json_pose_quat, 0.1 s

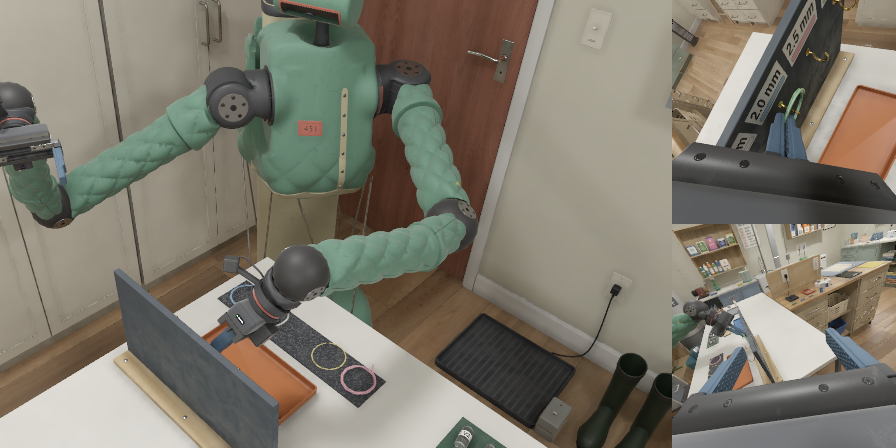R 584 -662 1183, 95 18 -24, 17 -98 -3, 110. L 869 -384 1012, -1 -69 -72, -67 54 -51, 2. Camera 1564 -424 1799, -76 25 -60, 26 96 8
{"right": {"position": [0.584, -0.662, 1.183], "rotation": [0.064, -0.785, -0.061, -0.613], "gripper": 0.110}, "left": {"position": [0.869, -0.384, 1.012], "rotation": [0.136, 0.331, -0.867, 0.346], "gripper": 0.002}}

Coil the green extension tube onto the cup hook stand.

{"right": {"rotation": [0.064, -0.785, -0.062, -0.614]}, "left": {"position": [0.870, -0.381, 1.024], "rotation": [0.136, 0.331, -0.867, 0.348], "gripper": 0.000}}
